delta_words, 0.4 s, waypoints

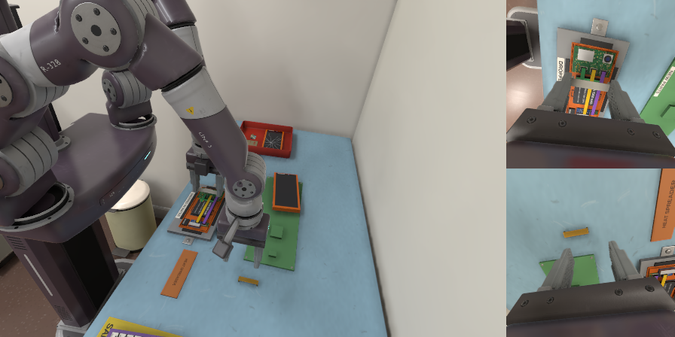R 10 491 365, 1 100 2, -98 1 20, 57. L -93 484 581, 0 100 1, 98 0 -21, 59. Base. Camera 540, 4 57 82, 100 -7 0

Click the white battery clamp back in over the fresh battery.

R right 19 down 19 near 20 tipaway 3 tipright 1 L left 9 down 13 near 42 tipaway 0 close 10 B500500500
